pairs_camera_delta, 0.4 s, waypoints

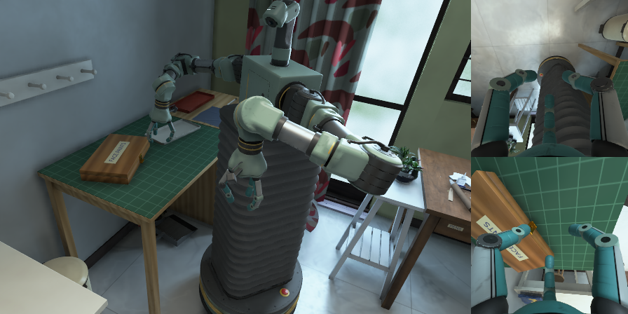R -345 -88 1397, -22 84 50, 47 54 -70, 70, tips 0 -43 147, 37 21 147, -37 21 147. L 21 109 824, -9 86 51, -99 -5 -9, 48, tips 0 32 146, 28 -16 147, -28 -16 147. Base. Camera 817, 8 -86 -51

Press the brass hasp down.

done
